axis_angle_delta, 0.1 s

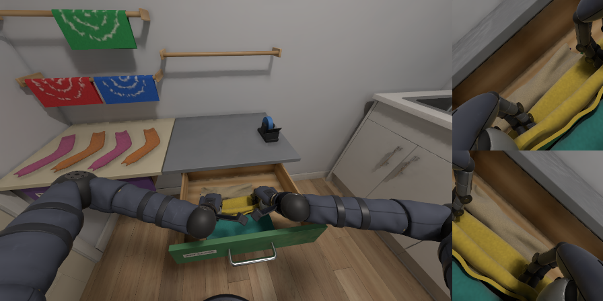R 464 -128 702, 8 6 -100, 95 30 9, 21, tips 15 31 125, 24 66 126, 6 68 125, -10 41 60, -22 39 55. L 435 33 703, 9 -4 -99, -99 4 -9, 25, tips 15 -28 125, 25 -68 127, 6 -67 125, -10 -41 60, -21 -40 56. Base. Head 0 39. Camera 136 0 1256, 78 0 -63, 0 -100 0

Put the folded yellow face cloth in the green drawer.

right position: -0.2 0.0 0.0; rotation: -0.29 0.96 0.00 1.8; gripper: 4.9; thumb: 0.0 -1.6 0.0; index: 0.0 1.3 -0.1; middle: 0.0 1.0 0.0; ring: 0.0 -0.1 0.5; little: 0.0 0.0 0.3
left position: -0.3 -0.1 -0.1; rotation: -0.01 1.00 -0.01 2.0; gripper: 5.7; thumb: 0.0 1.8 -0.1; index: -0.2 -1.3 -0.2; middle: 0.0 -1.6 0.0; ring: 0.0 0.1 0.3; little: 0.0 0.0 0.2
base: 0.0 0.0 0.0
